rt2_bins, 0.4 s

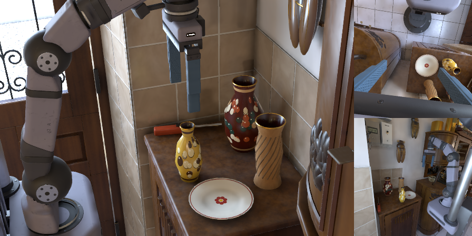R 374 -21 437, 0 0 -100, 0 100 0, 128. Camera 112 -996 970, 21 83 -51, 96 -27 -5

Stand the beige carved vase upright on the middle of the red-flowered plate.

0 140 137 117 128 120 128 0
